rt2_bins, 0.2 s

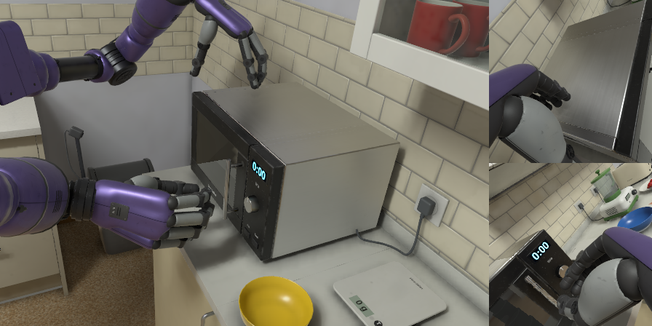R 637 349 123, 38 88 -27, 92 -39 1, 13, tips 28 65 214, 37 102 217, 7 106 218, -22 110 213, -48 113 191. L 546 768 282, 0 0 -100, -100 -1 0, 168, tips 26 19 216, 37 -182 218, 7 -183 219, -22 -184 213, -49 -181 180. Camera 962 -443 693, -23 84 -49, 95 30 8

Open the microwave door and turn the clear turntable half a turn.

0 139 143 127 133 128 126 218 128 129 128 128 129 128 128 129 128 128 128 128 128 128 128 128 128 128 128 128 128 0 128 128 128 128 128 128 128 128 128 128 128 128 128 128 128
